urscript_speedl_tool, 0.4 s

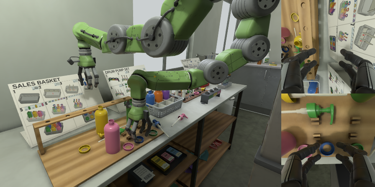R -8 397 607, 0 100 0, 73 0 69, 41, tips 18 -28 147, 18 29 147, -18 29 147, -18 -28 147. L -273 202 781, 0 100 0, -70 0 72, 62, tips 18 39 146, 18 -39 146, -18 -39 146, -18 39 146. Base. Camera 1276, 0 31 95, 100 0 0

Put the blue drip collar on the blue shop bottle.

speedl(in_tool([-0.008, -0.007, 0.038, 0.00, 0.00, 0.00]), a=5) # right
rq_move(172) # right
set_thumb([0.000, 0.000, 0.000]) # right
set_index([0.000, 0.000, 0.000]) # right
set_middle([0.000, 0.000, 0.000]) # right
set_ring([0.000, 0.000, 0.000]) # right
speedl(in_tool([0.000, 0.000, 0.000, 0.00, 0.00, 0.00]), a=5) # left
rq_move(129) # left
set_thumb([0.000, 0.000, 0.000]) # left
set_index([0.000, 0.000, 0.000]) # left
set_middle([0.000, 0.000, 0.000]) # left
set_ring([0.000, 0.000, 0.000]) # left
set_base([0.000, 0.000, 0.000])
